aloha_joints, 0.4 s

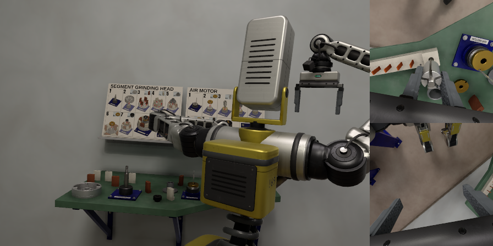R joints 139 33 -78 100 -37 115 -96, 255 -115 424, 0 0 -100, 0 100 0, 110. L joints 112 68 -110 116 -83 87 -103, 386 298 118, 1 0 -100, -51 86 0, 31. Torso joints 392. Base. Camera -714 -283 418, 81 58 -7, 58 -81 5
[1.960, 1.188, -1.920, 2.026, -1.443, 1.520, -1.794, 0.28, 2.434, 0.571, -1.363, 1.738, -0.654, 2.007, -1.674, 1.00, 0.392, 0.000, 0.000, 0.000]

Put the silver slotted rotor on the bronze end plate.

[2.098, 1.401, -1.903, 2.126, -1.405, 1.685, -1.884, 0.01, 2.434, 0.572, -1.363, 1.739, -0.654, 2.007, -1.674, 1.00, 0.392, 0.000, 0.000, 0.000]
